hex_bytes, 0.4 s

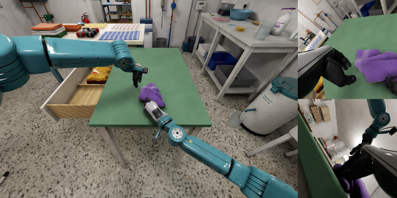R -10 445 396, -27 49 83, -50 -80 32, 0, tips 14 38 125, 22 51 126, 5 50 125. L -59 365 473, 0 100 0, -20 0 -98, 28, tips 15 -25 124, 21 -68 125, 4 -68 125. Base. Head 0 46. Camera 1297, 0 72 70, 100 0 0

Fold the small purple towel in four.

800800800800800800FFF8008008008008008008008008009D37779437EB801801B46800800800800800800800800800800800800800800
